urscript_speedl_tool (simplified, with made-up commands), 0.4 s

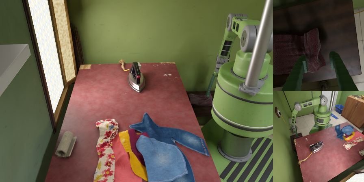R 614 1137 1730, -5 100 1, 100 5 -1, 64. Camera 1638, 0 54 84, 100 1 0

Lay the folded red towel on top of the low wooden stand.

speedl(in_tool([-0.010, -0.024, 0.079, -0.08, -0.02, -0.02]), a=5)
rq_move(176)
